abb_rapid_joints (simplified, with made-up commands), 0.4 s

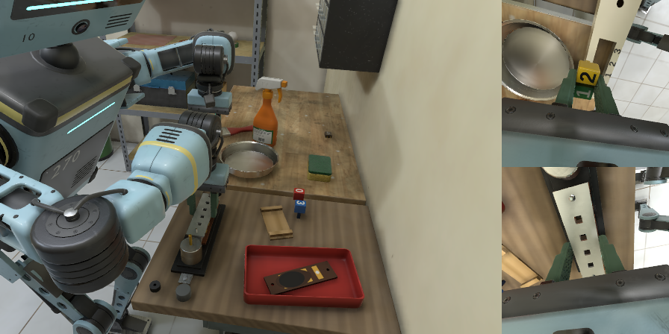R joints 118 21 -85 108 90 -95 -8, 440 -37 57, 0 -1 -100, -100 -9 0, 40. L joints 131 53 -85 131 104 -96 -6, 379 203 127, 0 0 -100, -100 -9 0, 27. Torso joints 363. Base. Camera 655 -587 563, -16 82 -55, 97 22 4
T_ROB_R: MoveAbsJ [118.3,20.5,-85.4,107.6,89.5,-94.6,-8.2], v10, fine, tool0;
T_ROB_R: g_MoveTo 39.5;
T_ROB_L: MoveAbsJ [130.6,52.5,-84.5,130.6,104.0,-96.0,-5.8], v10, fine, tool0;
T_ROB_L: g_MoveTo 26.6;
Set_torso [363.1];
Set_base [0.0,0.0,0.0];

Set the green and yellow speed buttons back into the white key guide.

T_ROB_R: g_MoveTo 54.5;
T_ROB_L: g_MoveTo 20.4;
Set_base [0.1,0.0,0.0];
